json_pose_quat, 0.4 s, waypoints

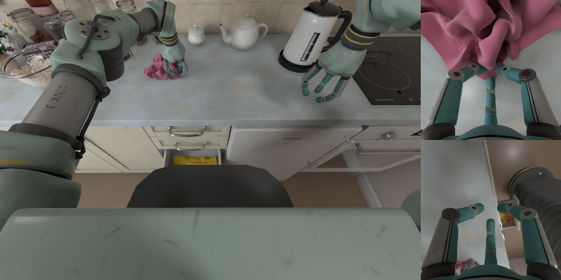R 459 -329 1040, 0 0 -100, -73 68 0, 29, tips 0 -23 147, 19 11 146, -20 11 146. L 716 139 927, 17 -3 -98, 98 -12 18, 20, tips 0 18 147, 16 -9 146, -15 -9 146. Base. Head 0 60. Camera 94 -2 1386, 50 0 -87, 0 -100 0
{"right": {"position": [0.459, -0.329, 1.040], "rotation": [0.002, -0.400, 0.916, -0.001], "gripper": 0.029, "thumb": [0.000, -0.023, 0.147], "index": [0.019, 0.011, 0.146], "middle": [-0.020, 0.011, 0.146]}, "left": {"position": [0.716, 0.139, 0.927], "rotation": [0.068, 0.746, 0.660, 0.056], "gripper": 0.020, "thumb": [0.000, 0.018, 0.147], "index": [0.016, -0.009, 0.146], "middle": [-0.015, -0.009, 0.146]}, "base": [0.000, 0.000, 0.000], "head": [-0.002, 1.046]}

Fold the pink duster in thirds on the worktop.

{"right": {"index": [0.020, 0.011, 0.147], "middle": [-0.020, 0.011, 0.147]}, "left": {"position": [0.714, 0.141, 0.927]}}
